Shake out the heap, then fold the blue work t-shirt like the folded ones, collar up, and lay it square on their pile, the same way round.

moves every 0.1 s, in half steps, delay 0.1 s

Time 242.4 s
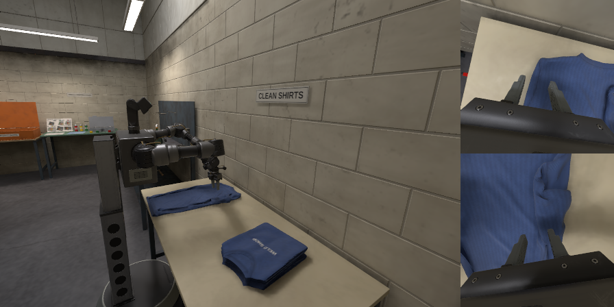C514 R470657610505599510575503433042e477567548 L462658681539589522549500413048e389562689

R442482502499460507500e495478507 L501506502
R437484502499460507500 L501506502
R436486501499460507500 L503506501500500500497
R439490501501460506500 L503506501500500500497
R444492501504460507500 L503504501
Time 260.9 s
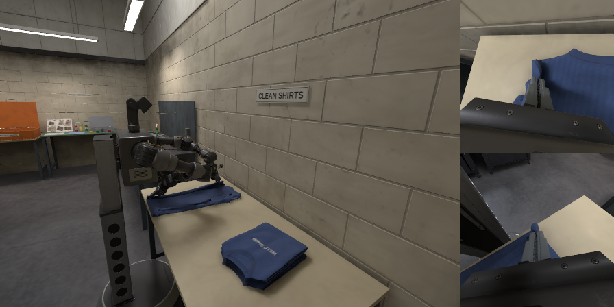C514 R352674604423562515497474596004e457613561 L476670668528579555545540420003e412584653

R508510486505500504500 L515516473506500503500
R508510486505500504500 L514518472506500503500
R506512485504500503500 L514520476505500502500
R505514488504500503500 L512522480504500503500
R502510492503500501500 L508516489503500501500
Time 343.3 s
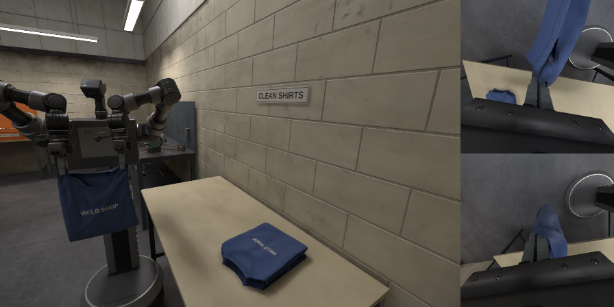C514 R324579456508598481462520590003e262491450 L375579477508598481462521590004e421491518

B505500500
B510500500
B516500499
B522500498
B528500497
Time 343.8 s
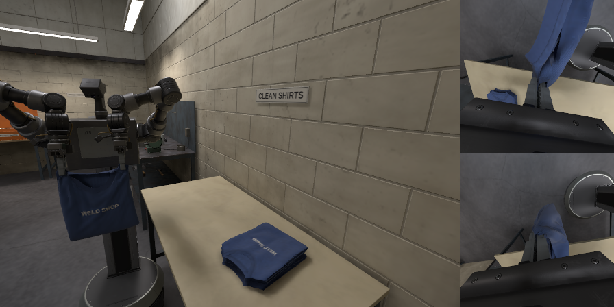C514 R326578451508598481461521590003e266491444 L378579473509598481461521590004e423491512

B533500496
B539500496
B543500497
B547499498
B552499498
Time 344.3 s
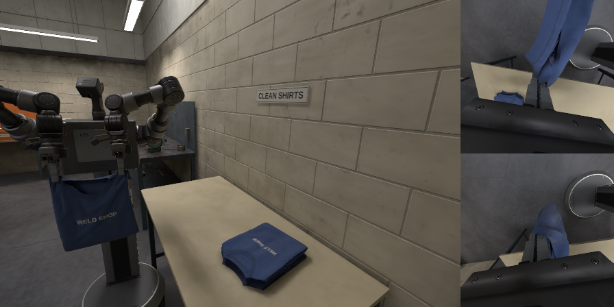C514 R334579431508598481462521590003e273491426 L386579453508598481462521590004e431491493

B557499499
B560500500
B563500500
B567500500
B570499500
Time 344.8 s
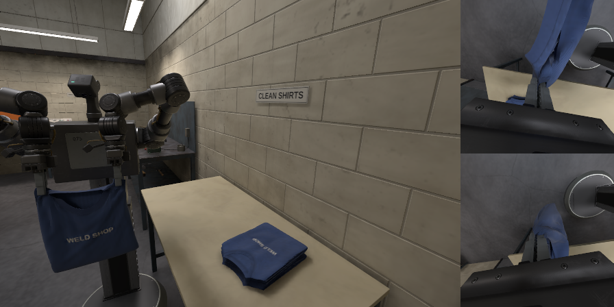C514 R346579402508598481462520590003e285491396 L398579423508598481462521590004e444491463

B572500500
B573500501
B575500501
B576500500
B578500500
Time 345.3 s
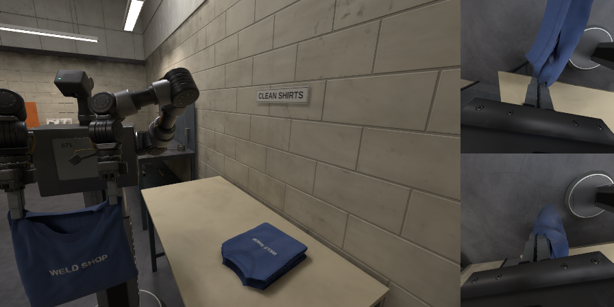C514 R361579366508598481462520590003e300491361 L413579388508598481462521590004e459491428

B578500500
B576500500
B576500500
B576500500
B574500500
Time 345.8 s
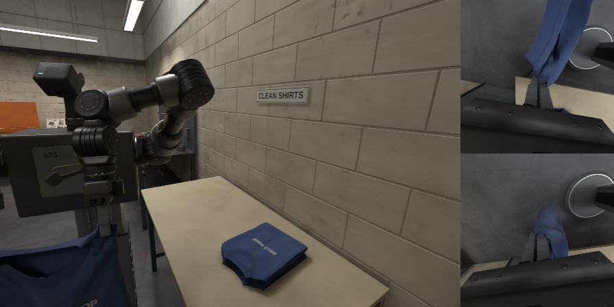C514 R377579329508598481462520590003e316491324 L428579350508598481462521590004e474491391

B572500500
B569500500
B567500500
B563500500
B561500500
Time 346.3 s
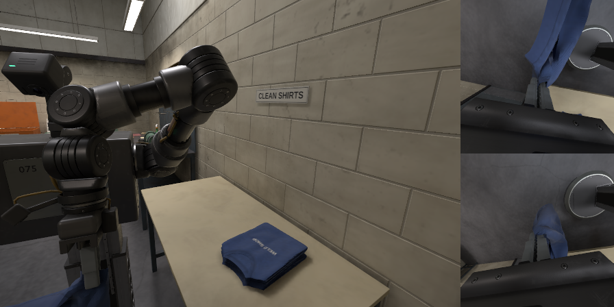C514 R391579296508598481462520590003e330491291 L442579317508598481462520590004e488491358

B557500500
B552500500
B547500500
B543500500
B539500500
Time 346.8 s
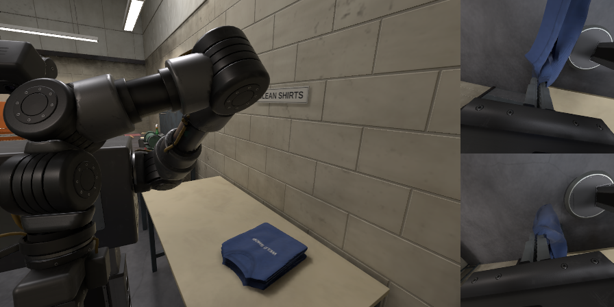C514 R401579271508598481462520590003e340491266 L453579292508598481462520590004e498491333

B533500500
B527500500
B522500500
B517500501
B511500501
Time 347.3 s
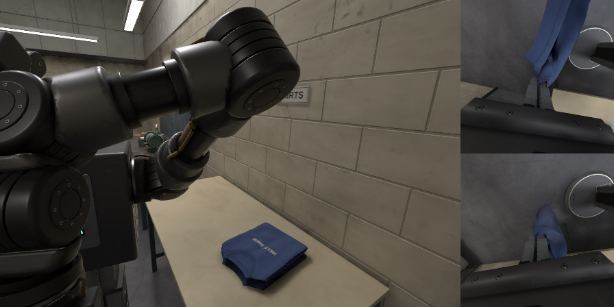C514 R407579258508598481462520590003e345491253 L458579280508598481462520590004e504491320

hold
B501500503
B500500507
B501500514
B502500520
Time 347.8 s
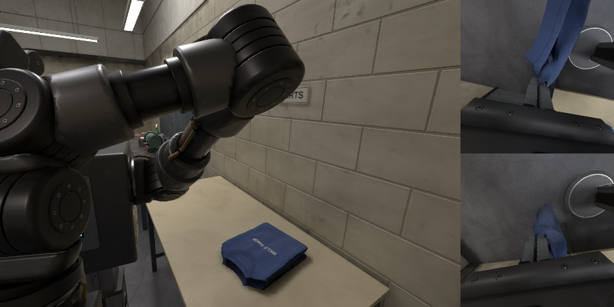C514 R408579258509598481460521589003e348491251 L460579280509598481460521589004e505491321

B502500526
B503500531
R503500501 B504500537
L502498504 B504500542
B504500548
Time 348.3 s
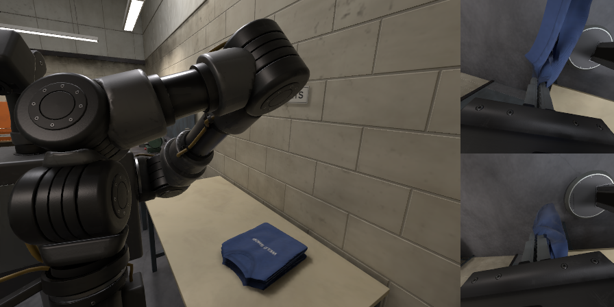C514 R423579259511598483450520584003e363491245 L471579287511598483450521584004e511491334

B505500553
L501500502 B506500557
B506500562
R501498502 B506500566
L499500503500498500500 B507500570
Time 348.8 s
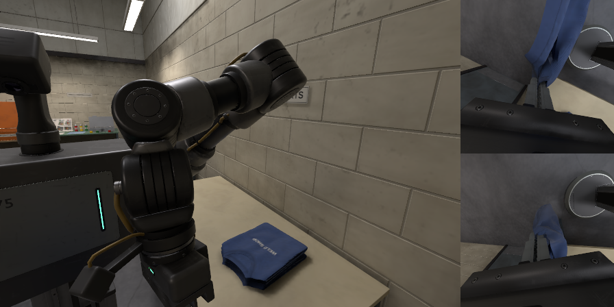C514 R447579266514598485433520572003e391491240 L488579304514598485434520572004e517491357

B507500575
R501500502500498500500 B507500578
R501500502 B508501581
L501498502 B508501582
B508501585
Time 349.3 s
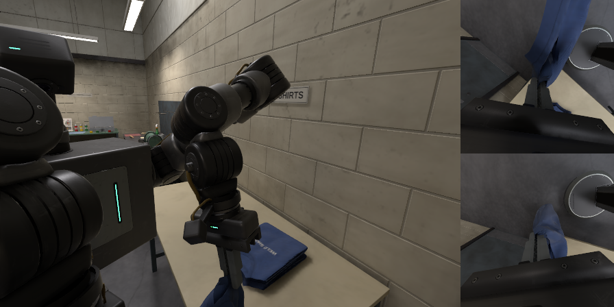C514 R475579282518598490415520549003e429491242 L503579331518598490416520550004e516491390

B508501586
B509501587
B509501588
B509501590
B508501589
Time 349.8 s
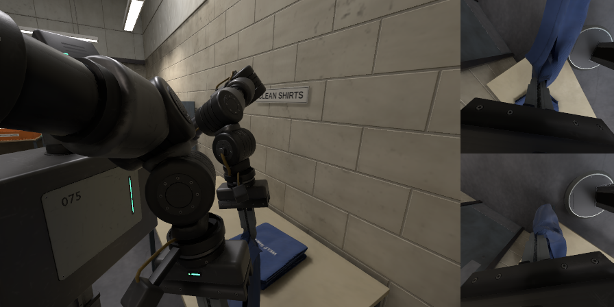C514 R500579310520598496404520520003e469491257 L512579364520598496404520521004e505491425

B508501589
B509501588
B509501588
B508501585
B508501582
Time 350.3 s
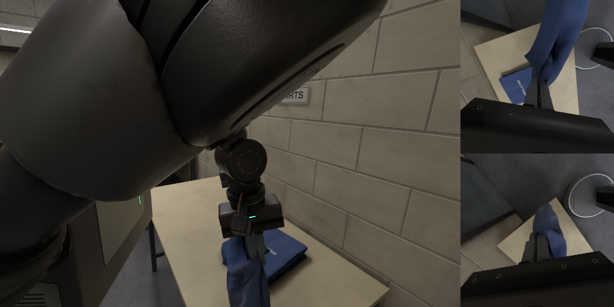C514 R515579344520598502403520489003e502491283 L509579399520598503403520489004e484491454

B508501581
B507501578
B507501576
B507501571
B507501568
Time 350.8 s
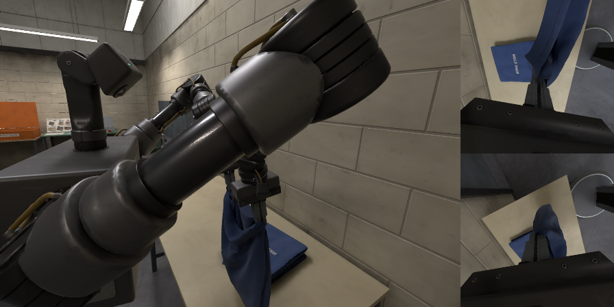C514 R519579376519598508410520462003e523491314 L497579428519598508410521463004e458491474

B506501564
B505501559
B505501555
B505501550
B504501543
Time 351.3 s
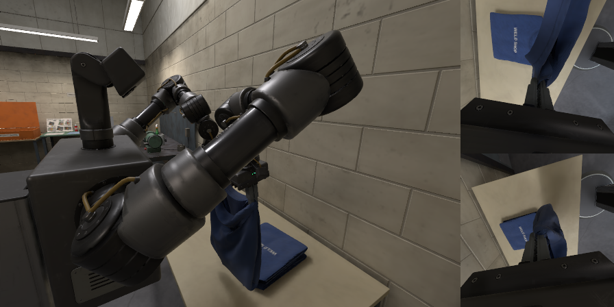C514 R515579400517598512420520444003e533491341 L484579446517598512420521444004e435491483

R501500497 L501500497 B503501538
B503501534
B502501528
B502501521
B501501515
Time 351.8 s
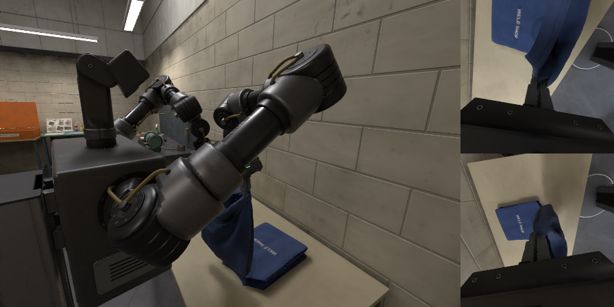C514 R512579413515598513427520435003e536491356 L475579455515598514426520436004e423491486

R501498497 L502498499 B501501510
hold
hold
hold
hold
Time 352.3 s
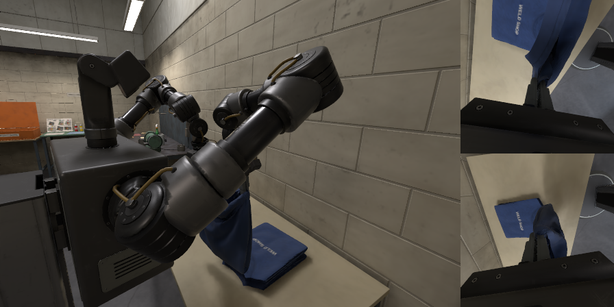C514 R511579414515598514428520434003e536491358 L474579456515598514427520434004e421491486

hold
B500500500
hold
hold
R512500505502504499500 L516500509502504499500
R525500512503508496500 L534500520503506496500
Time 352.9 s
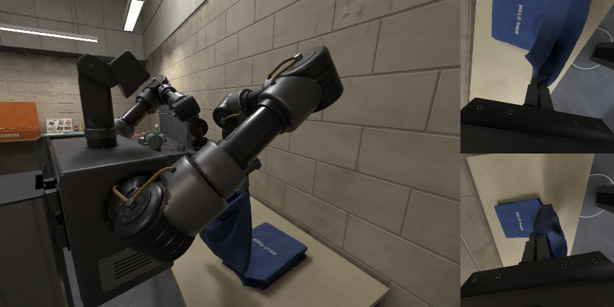C514 R511579414515598514428520434003e536491358 L474579456515598514427521434004e421491486

R535502517503508496500 L544500526503508496500
R537502521503506496500e496496500 L545500528503506496500
R539502522503506496500e489486497 L546500530503504496500
R542498523504504495500e490490499 L550500529503504494500
R553498530505502493500e503502501 L558500534505502493500
